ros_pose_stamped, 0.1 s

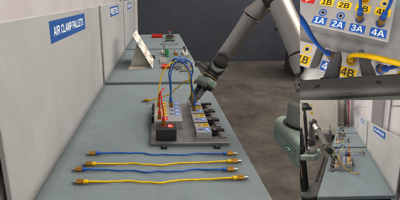R 440 -291 88, 59 24 -77, 34 -94 -3, 32. Base. Camera 587 1189 552, 3 -95 -30, -100 -3 -2
pose: {position: {x: 0.4396, y: -0.2911, z: 0.0880}, orientation: {x: -0.927, y: -0.160, z: -0.332, w: 0.072}}
gripper: {position: 0.0317}
base: {forward: 0.0000, left: 0.0000, turn_left: 0.000}

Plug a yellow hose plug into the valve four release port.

pose: {position: {x: 0.4367, y: -0.2919, z: 0.0920}, orientation: {x: -0.927, y: -0.160, z: -0.332, w: 0.072}}
base: {forward: 0.0000, left: -0.0001, turn_left: 0.000}
